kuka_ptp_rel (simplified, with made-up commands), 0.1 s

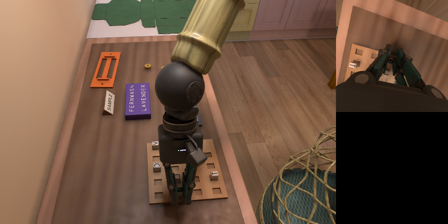R joints 127 -14 42 90 -12 -33 121, 647 327 52, -9 34 -94, 97 26 0, 15. Torso joints 527. Camera 630 606 555, 11 -71 -70, -99 -16 1

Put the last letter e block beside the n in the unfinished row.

PTP_REL {A1 0.21, A2 0.08, A3 0.09, A4 0.03, A5 0.08, A6 -0.17, A7 0.00}
GRIP(10.1)
